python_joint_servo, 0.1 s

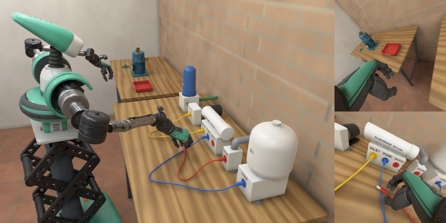R joints 78 94 -89 117 48 -42 73, 481 -413 55, 14 17 -98, 90 -43 6, 22, tips 16 30 124, 23 67 125, 6 66 125, -10 41 65, -21 39 59. L joints 53 109 -51 129 65 -55 75, 423 425 151, 8 -12 -99, -82 -57 0, 30, tips 15 -24 124, 24 -69 125, 6 -69 125, -10 -40 66, -21 -39 60. Torso joints 241. Base. Camera -134 -1327 793, 45 77 -45, 86 -51 -1
right.servo_j([1.358, 1.640, -1.557, 2.040, 0.832, -0.732, 1.280])
right.gripper.move(0.022)
right.move_thumb(0.016, 0.030, 0.124)
right.move_index(0.023, 0.067, 0.125)
right.move_middle(0.006, 0.066, 0.125)
right.move_ring(-0.010, 0.041, 0.065)
right.move_little(-0.021, 0.039, 0.059)
left.servo_j([0.921, 1.907, -0.898, 2.252, 1.132, -0.968, 1.303])
left.gripper.move(0.030)
left.move_thumb(0.015, -0.024, 0.124)
left.move_index(0.024, -0.069, 0.125)
left.move_middle(0.006, -0.069, 0.125)
left.move_ring(-0.010, -0.040, 0.066)
left.move_little(-0.021, -0.039, 0.060)
torso.move(0.241)
base.move(0.000, 0.000, 0.000)

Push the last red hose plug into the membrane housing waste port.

right.servo_j([1.345, 1.596, -1.566, 1.988, 0.804, -0.683, 1.371])
right.gripper.move(0.026)
right.move_thumb(0.015, 0.026, 0.124)
right.move_index(0.024, 0.068, 0.125)
right.move_middle(0.006, 0.068, 0.126)
right.move_ring(-0.010, 0.041, 0.066)
right.move_little(-0.021, 0.039, 0.060)
left.servo_j([0.921, 1.908, -0.898, 2.252, 1.133, -0.968, 1.303])
left.move_thumb(0.015, -0.023, 0.124)
left.move_index(0.023, -0.070, 0.125)
left.move_ring(-0.010, -0.040, 0.065)
